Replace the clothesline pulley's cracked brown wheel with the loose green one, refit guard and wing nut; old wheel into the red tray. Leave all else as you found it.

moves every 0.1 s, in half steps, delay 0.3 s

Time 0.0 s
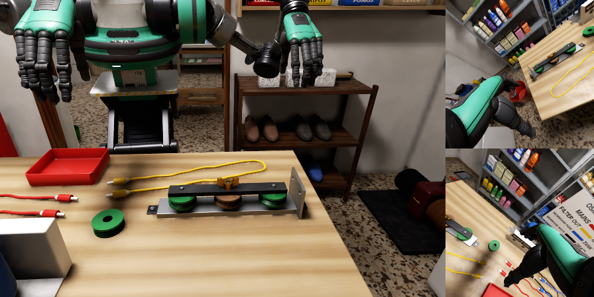C529 R438534365500600501511501401096t515488623i521606624m504606625r487607622l472604602e354508403 L540543416500600500488500599096t515512623i521394624m504394625r487393622l472396602e541552501

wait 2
Ri501500500r500489501l500498501
Ri502500500m501500500r500458494l502476507
Rm502500500r502436467l506446496
Rm502500500r503447447l507438468
Ri501500500r502475452l504460454
Rl502486464
Rr500500493l501500485
Rr500500498l501500497
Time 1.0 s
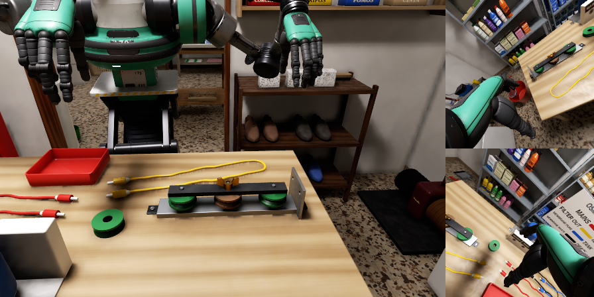C529 R438534365500600501511501401096t515488623i523606624m506606625r490540582l478542588e354508403 L540543416500600500489500599096t515512623i521394624m504394625r487393622l472396602e541552501

Rl501500498 Lm500502500
Rr500500499 Li498500500m500519499r500511501l500502501
Rl500500498 Li496500500m500544485r500542494l502524507
Rl500500498 Li495500500m502556462r502564467l506554496
Li496500500m502543456r503553448l507562469
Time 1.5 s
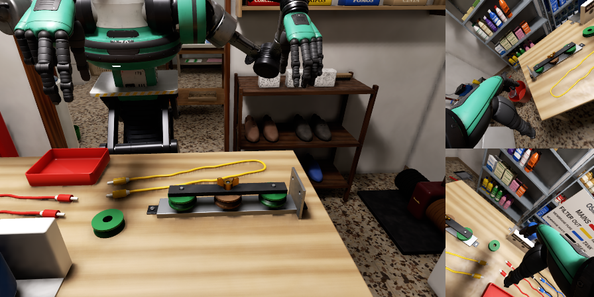C529 R438534365500600501511501401096t515488623i524605624m506606625r490540567l479538563e354508403 L540543416500600500489500599096t515512623i521394624m504395625r487393622l472396602e541552501

Lm502520467r502526452l504540454
Rl500501499 Ll502514464
Lm500502493r500500492l501500484
Lm500500495l501500497
Lr500499499l501500498 B499503500
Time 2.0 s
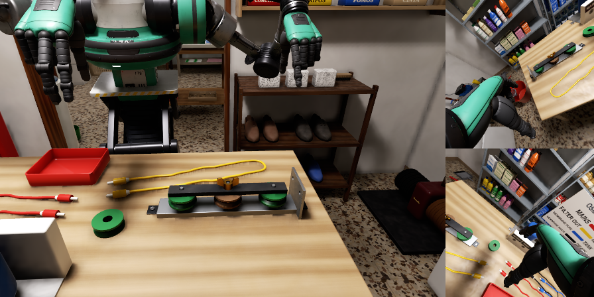C529 R438534365500600501511501401096t515488623i524605624m506606625r490540566l479538561e354508403 L540543416500600500488500599072t515512623i516395624m506456580r490460571l478462571e541552501

Ll500500498 B498511500
B496522500
Ll500500498 B495533500
B493541500
B492546501
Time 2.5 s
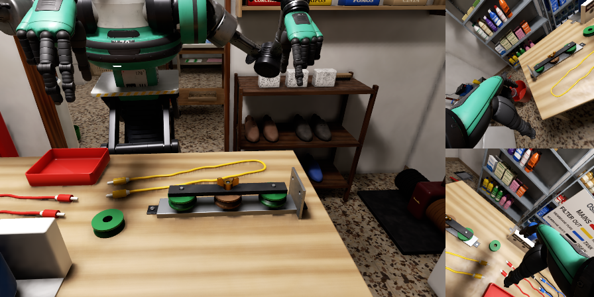C529 R439534366500600501511501401096t515488623i524605624m506606625r490540566l478539560e355508403 L542543416501600501489499599072t515512623i515395624m506456574r490460567l479461562e543552502

Ll500500499 B491548501
B492545500
B493540500
B495531500
B496522500
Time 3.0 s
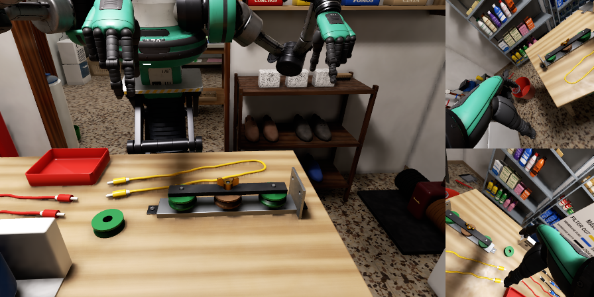C529 R462534372500600501512501401096t515488623i524605624m506606625r490540566l478539560e375508409 L564543423500600501488500599072t515512623i515395624m506456574r490460566l478461560e562552508

hold
R492500498
hold
hold
L502500501
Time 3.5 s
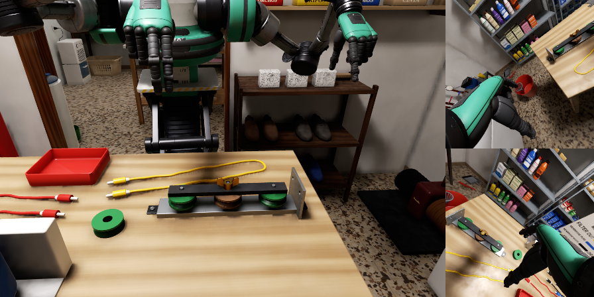C529 R474534376499600500511501401096t515488623i524605624m506606625r490540566l478539560e389508413 L576544427500600500488500599072t515512623i515395624m506456574r490460566l478461560e576552512

hold
hold
hold
hold
R518520491500502500500t500505501i500492501m500495500 Lt500495501i500510501
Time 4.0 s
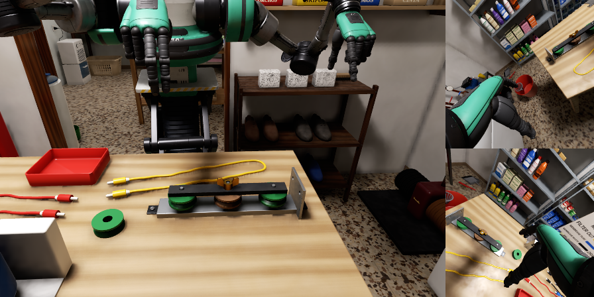C529 R473534376500600501511501401096t515488623i524605624m506606625r490540566l478539560e388508413 L575543427500600500488500599072t515512623i515395624m506456574r490460566l478461560e576552512

R541542479t500510501i500486501m500489500 Lt500490501i500515501
R557562471500504500500t500511501i500486501m500488500 Lt500489501i500516497
R562566467t500512500i500489500m500488500 Lt500489500i500513489
R562570465498506499500t500512500i500489500m500488500 Lt500489495i501513483
R563570463t500513500i500489500m500488500 Lt500488487i501511486
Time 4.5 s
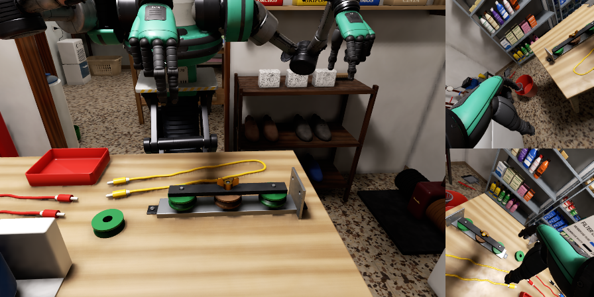C529 R478539373500600501510501401087t515495624i524595626m506599625r490540566l478539560e391509413 L575543427500600500488500599059t515505624i515407625m506456574r490460566l478461560e576552512

R565570464498506499500t500514500i500489500m500488500 Lt501488483i501509492
R564568466t500512500i500495500m500488500 Lt501491486i500503498
R558562470499504497500t500503500i500495500m500495500 Lt500495495
R547552473498504499500t500502500m500495500 Lt499494500i500506499m500500499r500500498l501499499
R527530484t500499500i500499500m500499500 Lt499499499i500502500m501500500r500500499l501500500
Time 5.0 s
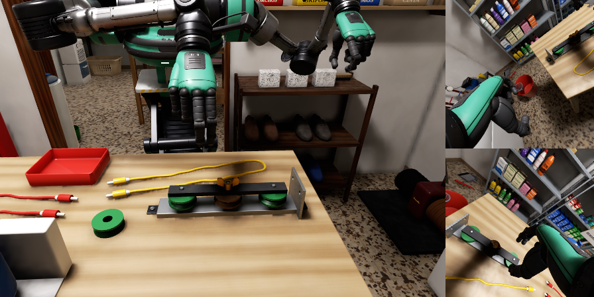C529 R493557364499600501506501400051t515513624i524578626m506581625r490540566l478539560e408515411 L575543427500600500488500599031t516487611i517426607m506456574r490460566l478461560e576552512

Rt500510499i500495499m500494499r500500498l501500499 Lt500498498
R500500500t500501500i500499500m500499500r500500499l501500500 Lm500500501r500500501
Rt500506499i500496499m500497499l500500499 Lt500498499i500501500
Rt500498500i500502500m500502500r500500501l500499500 Lt501491498i502509497m500500498r500500498l500499498
R505506485i500501500 Lt500499500i500501500m500500499r500501500l500499500
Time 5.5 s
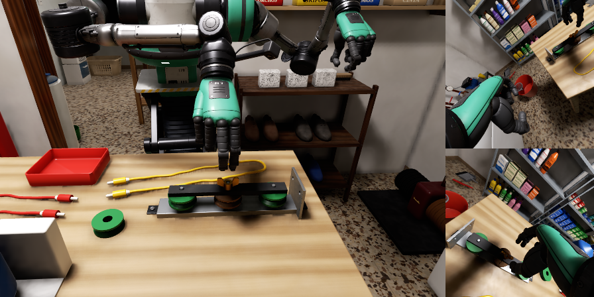C529 R502566360499600500504500400038t515520624i524573625m506573625r490540566l479539559e419518412 L575543427500600500488500599024t516481607i517428607m507456574r490460566l479461560e576552512

R511518461 Lt501500501i500497501m500500501r500500501
R515534443 Lt500503501i499494502m500500501r500500501l500500501
R517546440499500497500l500501500e550506512
R513552453
R507552475
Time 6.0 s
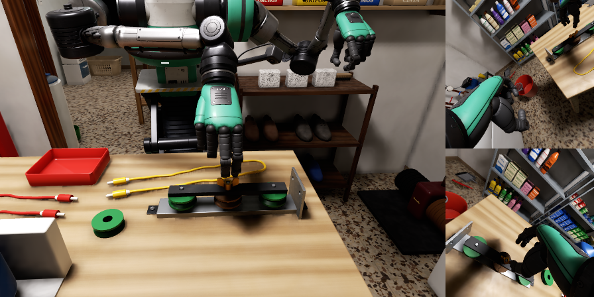C529 R503569354499600501504501400039t515520624i524574625m506574625r490540566l479538559e424519414 L575543427500600500488500599021t517479606i517428607m506456574r490460566l479460560e576552512

R504542500
R509522519
R510506531
R506500536
R495500540
